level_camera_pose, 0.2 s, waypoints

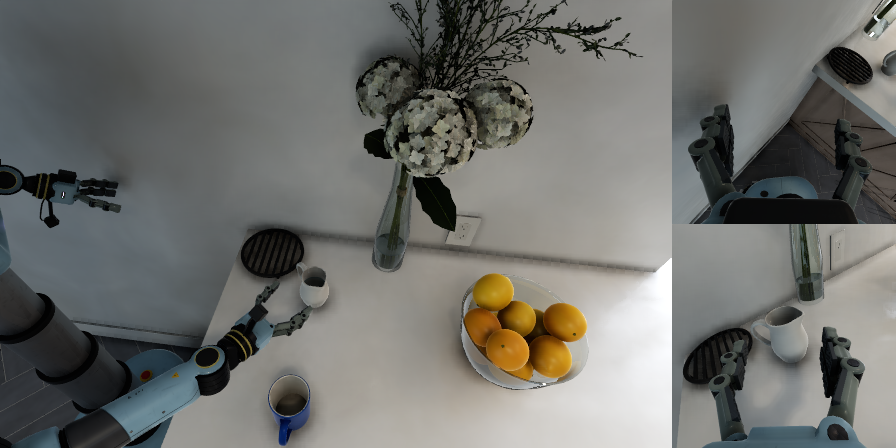R -80 710 448, 57 21 79, 77 20 -61, 80. L -572 674 732, 77 54 34, 52 -21 -83, 104. Camera 819, 2 72 70, 100 -3 0
R480677362557521579577520439080 L357668433577554534552479417104

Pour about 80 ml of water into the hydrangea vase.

hold
